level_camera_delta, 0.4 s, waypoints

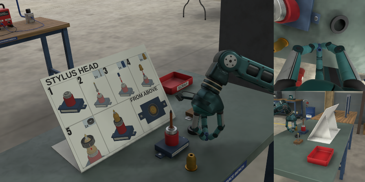R 180 550 792, 0 100 0, 87 0 50, 9, tips 0 -13 152, 11 6 152, -11 6 152. Camera 1448, -3 43 90, 100 8 0

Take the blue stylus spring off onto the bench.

R499504500500500501491t500510495i487493493m513493493
